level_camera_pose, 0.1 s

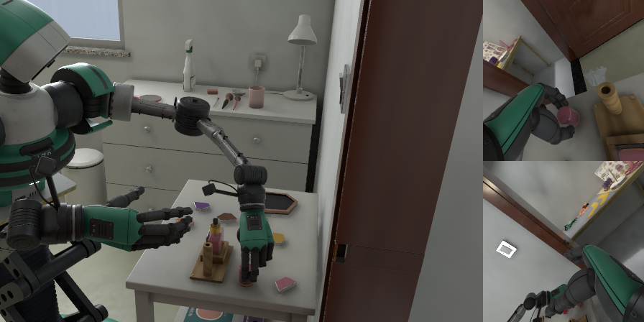R -127 407 719, 59 8 80, 80 5 -59, 96, tips 15 -12 123, 21 106 124, 4 106 125, -13 107 122, -28 104 102. L 39 671 882, -1 100 0, -14 0 99, 39, tips 15 -20 125, 24 -74 126, 6 -75 125, -10 -41 66, -21 -39 59. Camera 708, 2 41 91, 100 -4 0
R468602430559508580580505441096t500500500i500500500m500500500r500500500l500500500 L510668471499600500486500599039t500500500i500500500m500500500r500500500l500500500

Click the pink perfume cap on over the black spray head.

L510668471499600500486500599030t500495500i500506500m500505500l499500499
